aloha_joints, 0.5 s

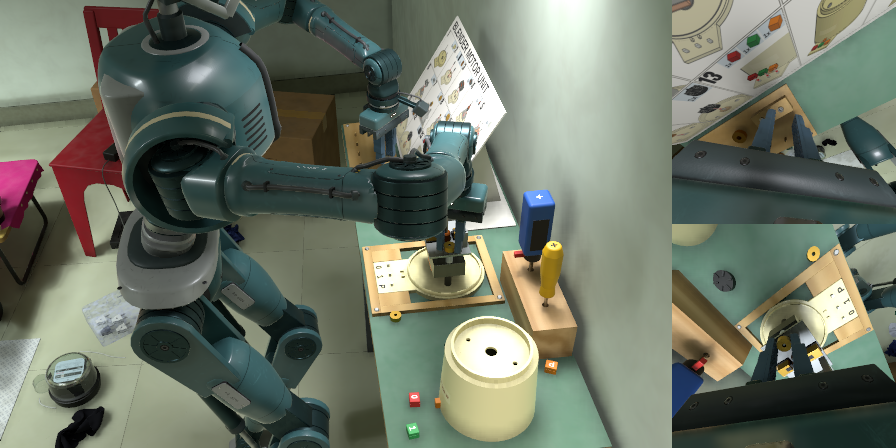R joints 99 31 -113 104 -87 70 5, 434 -108 908, 0 0 -100, -92 40 0, 20. L joints 68 64 -88 118 72 -79 10, 373 268 852, 0 1 -100, -72 -69 -1, 25. Torso joints 407. Base. Camera 217 -1039 1734, 2 78 -63, 99 -8 -7
[1.186, 1.115, -1.542, 2.064, 1.263, -1.378, 0.171, 0.22, 1.722, 0.534, -1.972, 1.814, -1.519, 1.223, 0.084, 0.18, 0.407, 0.000, 0.000, 0.000]

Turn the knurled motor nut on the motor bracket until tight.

[1.184, 1.114, -1.544, 2.061, 1.261, -1.376, 0.170, 0.22, 1.727, 0.527, -1.983, 1.809, -1.515, 1.215, 1.047, 0.11, 0.408, 0.000, 0.000, 0.000]
